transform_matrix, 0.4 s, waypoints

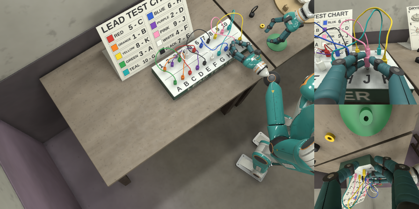R 415 -228 85, 38 47 -80, -77 63 0, 35, tips 0 -27 146, 12 26 147, -12 25 147. L 515 -90 82, 98 -22 -5, -22 -97 -12, 7, tips 0 13 145, 12 -10 146, -12 -11 147. Base. Camera 330 694 1351, 21 -24 -95, -77 -63 0
right matrix: -0.503 -0.775 0.383 0.415 -0.618 0.632 0.467 -0.228 -0.604 -0.002 -0.797 0.085; gripper: 0.035; thumb: 0.000 -0.027 0.146; index: 0.012 0.026 0.147; middle: -0.012 0.025 0.147
left matrix: 0.026 -0.221 0.975 0.515 -0.127 -0.968 -0.216 -0.090 0.992 -0.118 -0.054 0.082; gripper: 0.007; thumb: 0.000 0.013 0.145; index: 0.012 -0.010 0.146; middle: -0.012 -0.011 0.147
base: 0.000 0.000 0.000

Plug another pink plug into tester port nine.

right thumb: 0.000 -0.026 0.146; index: 0.012 0.025 0.147
left matrix: 0.026 -0.222 0.975 0.515 -0.128 -0.968 -0.217 -0.090 0.991 -0.119 -0.053 0.076; gripper: 0.000; thumb: 0.000 0.004 0.141; index: 0.012 -0.002 0.143; middle: -0.012 -0.002 0.144
